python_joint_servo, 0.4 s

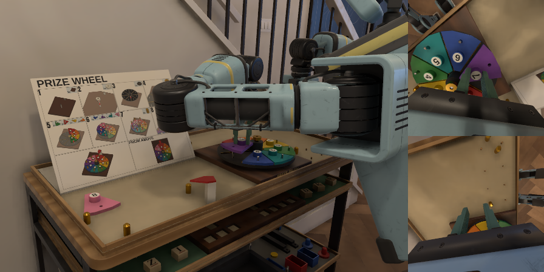R joints 131 38 -91 114 -79 92 -14, 450 -141 139, 0 0 -100, -100 0 0, 33. L joints 113 39 -77 119 89 -100 -145, 433 145 95, 1 0 -100, 71 71 1, 24. Torso joints 367. Base. Camera -234 851 408, 73 -61 -30, -64 -77 2
right.servo_j([2.295, 0.655, -1.595, 1.983, -1.382, 1.600, -0.239])
right.gripper.move(0.033)
left.servo_j([1.964, 0.672, -1.342, 2.081, 1.545, -1.751, -2.533])
left.gripper.move(0.024)
torso.move(0.367)
base.move(0.000, 0.000, 0.000)

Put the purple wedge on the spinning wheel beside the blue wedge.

left.servo_j([1.960, 0.675, -1.344, 2.084, 1.540, -1.747, -2.532])
left.gripper.move(0.013)
